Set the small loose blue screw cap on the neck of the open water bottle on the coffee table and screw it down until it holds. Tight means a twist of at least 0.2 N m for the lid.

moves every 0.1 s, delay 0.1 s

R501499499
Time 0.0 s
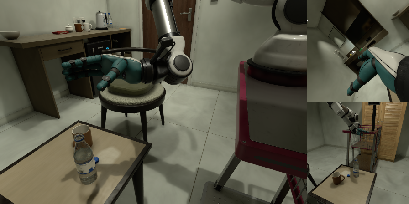C528 R462530336441509419419485557096t515488623i521606624m504606625r487607622e504457418

hold
Ri501500500r500489501
Ri502500500m501500500r500458494
Ri502500500m502500500r502437467
Rm502500500r503451448
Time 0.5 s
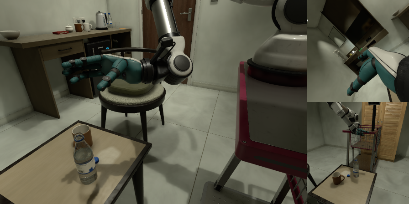C528 R462530336441509419419485557096t515488623i523605624m505606625r487575620e504457418

Rr502479458
Rr501497480
Rr500499493
Rt500501500i500499500m500499500r500500495
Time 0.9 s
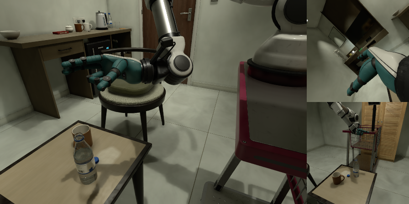C528 R462530336441509419419485557096t515488623i523606624m506606625r490540570e504457418

R500499500503500500500t500512501i500485501m500488500
R499500502506500499500
R497501505511499498500t500514501i501487500m500488500
R496502507515499497500t500512500i501490500m500488500
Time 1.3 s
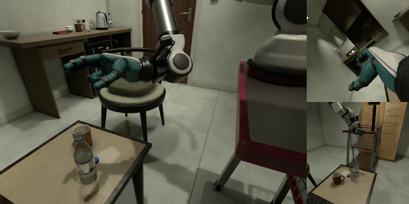C528 R462530337442514420419482556079t515499624i523591625m506595625r490540566e505455417

R496502507517499497500t500506500i500495500m500489500
R496502507518500497500t500506500i500496500m500495500
R496502507519500498500t500502500i500499500
R496502507518501498500t500509500i500496500m500498500r500500499
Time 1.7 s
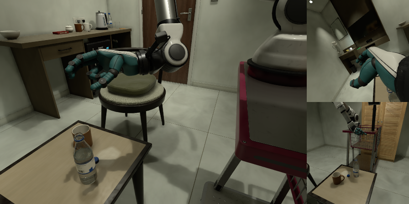C528 R460533341443536426418472549061t515509624i524584625m506585625r490540566e509443413

R495503507518502498500t500499500i500499500m500499500r500501500
R496503507518502499500t500506500i500496500m500495500r500500499
R496503507519502499500t500498500i500501500m500499500r500500501
R496504507519502499500
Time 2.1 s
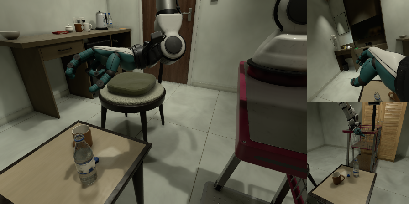C528 R458535345443556440418461542053t515513625i524581625m506582625r490540565e511434405

R496504506518503500500
R496504506518504501500m500501500
R496504506518505501500
R496505506518505501500
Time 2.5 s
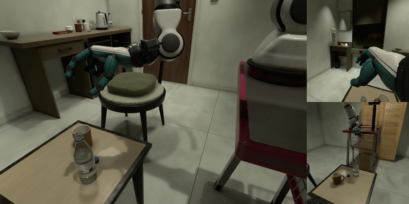C528 R455538349440569459420450533057t515511624i524583625m506583625r490540566e511429396

R495505507518505502500
R495506508517505502500
R492510513517505500500
R488514519517503498500
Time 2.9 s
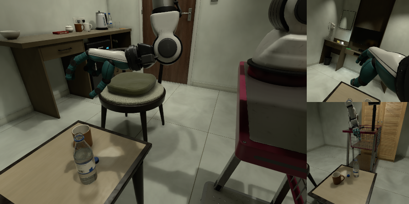C528 R453542353437576483423441525057t515511624i524583625m506583625r490540566e508429387

R485520527515499495500
R481524534512496491500
R479529538508493487500
R481531535506491486500
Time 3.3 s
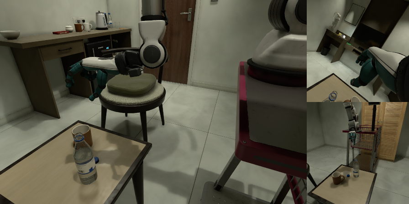C528 R445552367445583497417445511057t515511624i524583625m506583625r490540567e506432387

R483536532505491485500
R485541526504492485500
R489545519503493487500
R492548513502495488500
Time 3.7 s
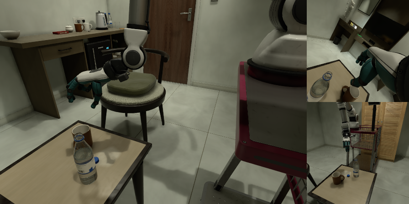C528 R439567378462593497407462497057t515511624i524583625m506583625r490540567e505438395

R494551509502496488500
R496551506501496489500
R496551504501496490500
R497552504501497490500
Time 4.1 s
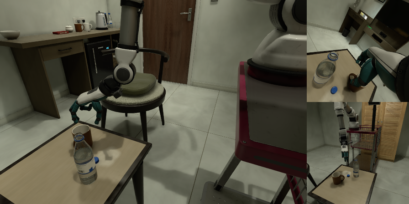C528 R437592383481598497402481489057t515511624i524583625m506583625r490540567e498453399

R497552503502497490500
R497551503502497490500
R497543502502498492500
R498527501501499495500
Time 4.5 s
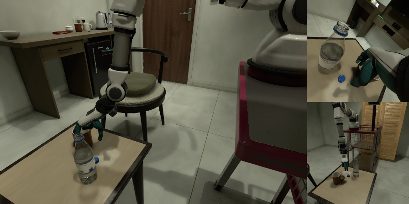C528 R436616385496600499401496484057t515511624i524583625m506583625r490540567e492472400

R499513500501499497500
R500503500
hold
hold
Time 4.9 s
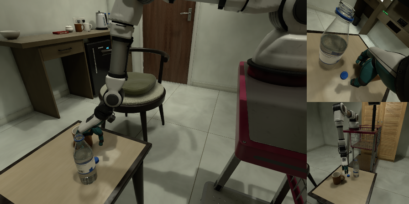C528 R435621385500600500401500483057t515511624i524583625m506583625r490540567e490479400

hold
hold
R501498499
R501497499
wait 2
R501499499t500501500i500499500m500499500
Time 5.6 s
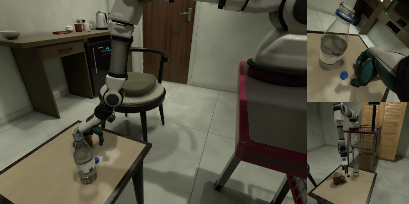C528 R436621385500600500401500483057t515511624i524583625m506583625r490540567e490478399

R501504498t500505500i500495500m500495500
R502510496
R504515494t500505500i500495500m500495500
R504517493t500499500i500499500m500499500
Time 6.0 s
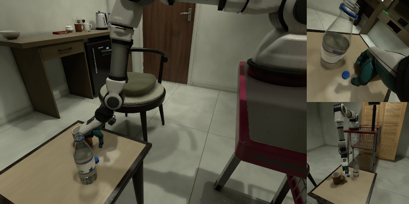C528 R436624384500600500401500483048t515515625i524578625m506578625r490540567e489480399

R503519493t500504500i500497500m500497500r500500499
R503520494t500502500i500498500m500498500
R502520495t500506499i500497499m500496499
R501517498t500501500i500499500m501500500
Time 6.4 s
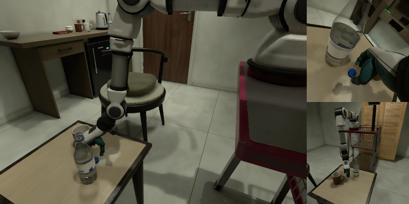C528 R437633382500600500401500483043t515518625i524575625m506575625r490540566e488488396

R501512499i500501500m500501500
R501506500
R501502499
hold
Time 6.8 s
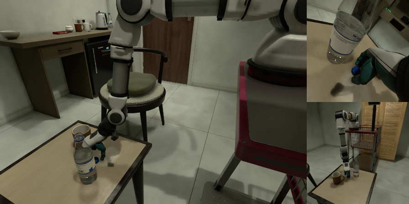C528 R438638381500600500401500483042t515519624i524576625m506576625r490540566e488494396

Rt500505500i500496500m500495500
R500499500
Rt500505500i500496500m500495500
Rt500505500i500496500m500495500
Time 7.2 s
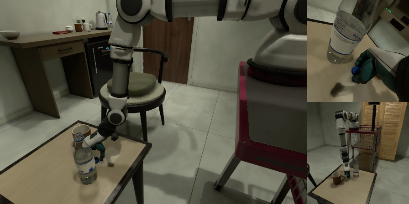C528 R438638381500600500401500483034t515523625i524572625m506571625r490540566e488494396

Rt500504500i500496500m500495500
Rt500504500i500496500m500495500
Rt500500499i500496500m501500500
Ri500495500m500501500
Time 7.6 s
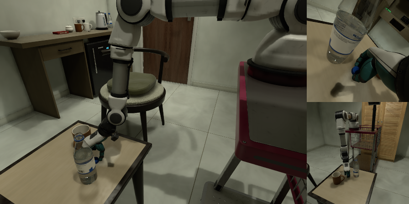C528 R438638381500600500401500483027t515525625i524568625m506567626r490540566e488495396

Rt500508499i500498500m500496499
Rt501515497i499497499m500493498r500500497
Rt501512498i499498499m500495498
Rt501512497i499495498m500494498r500500497
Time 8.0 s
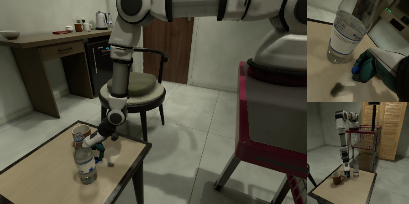C528 R438638381500600500401500483025t515527624i524567626m506567626r490540564e488494396

Rr500500497
hold
Rr500500497
R500496500m500493498r500501497
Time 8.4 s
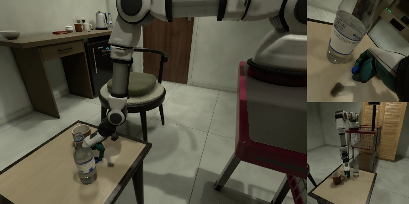C528 R438638381500600500401500483025t515527624i524567625m506567625r490540560e488495396

R500487500499499501500
R501475500499497501500
R501461500500493501500r500501498
R500450501500490501500
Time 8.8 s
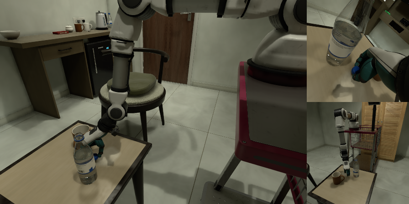C528 R438631381499600499402499480025t515527624i524567625m507567626r490541558e488490398

R501446502500488501500t502514497i499494499m499492497
R501445501499485501500t502515496i499493499r500501499
R501450500499483501500t502517495i499492498m499491496
R501454501499482501500
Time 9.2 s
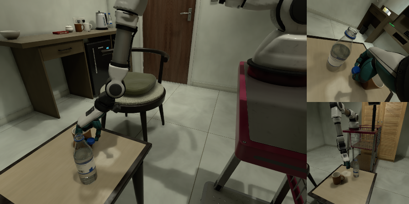C528 R438612382497600499407497464024t516528624i524567625m506567625r490542556e494471407

R501461500498482501500
R502466498498481501500m500492497
R501470498498481502500
R500470500498482502500e557565578
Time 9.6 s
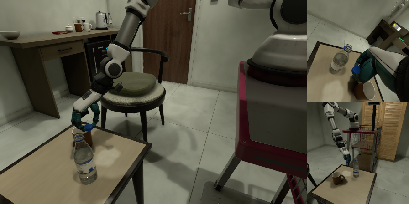C528 R438593381496600497422495438024t516528624i524567625m506566625r490543556e508466428

R498471502498483502500e548567557
R499475496497482502500e532559532
R500482494497482502500e518548516
R500485492497482501500e508538505
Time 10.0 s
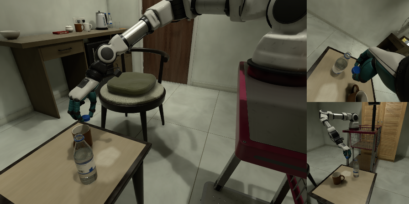C528 R437582380494600493441491420024t516528624i524567625m506566625r490543556e527490452

R500489490498482501500e500531499
R500491490498482501500t500516495
R500492490498482501500
R500492490498482501500
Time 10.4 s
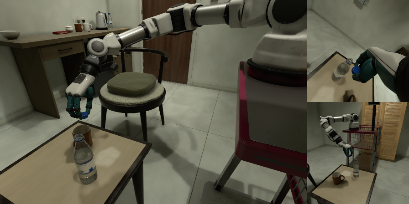C528 R438578377495599488465487407024t515528624i524567625m506566625r490543556e528504453

R500492489498482500500
R499492489498482500500
R499493489498482500500
R500494489498482500500
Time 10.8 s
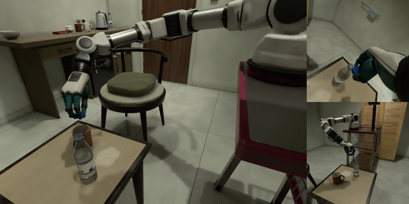C528 R437575373498599484492484402024t515528624i524567625m506566625r490543556e523509448

R499495488498482500500e481510481
R499498487498482499500
R500501487498483499500
R500503486498483499500
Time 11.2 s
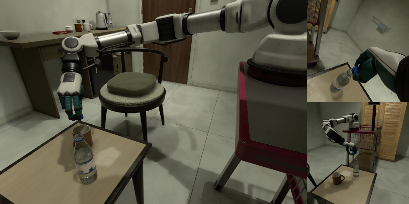C528 R437574368503598480518480404024t515528624i524567625m506566625r490543556e515513440

R499506486499484500500
R499506487499486500500
R500504490499490499500
R501502494500494499500
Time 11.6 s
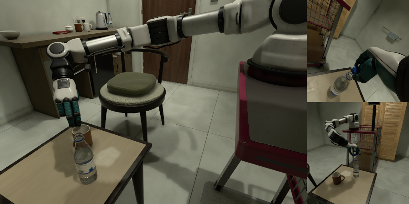C528 R437577363508597479539477411024t515528624i524567625m506566625r490543556e507515430

hold
R500499499
hold
hold
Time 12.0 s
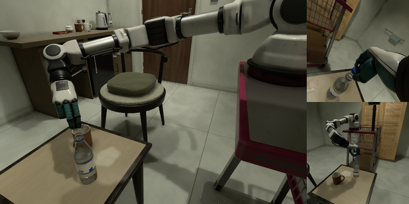C528 R437578362510597479542477412024t515528624i524567625m506566625r490543556e505515427

hold
R501503499
R501507500
R500510500
R500511500
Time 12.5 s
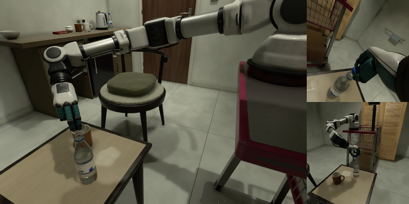C528 R437580362510597479542477412024t515528624i524567625m506566625r490543556e504516426

R500510500
R500507500
R501505499
R501504498
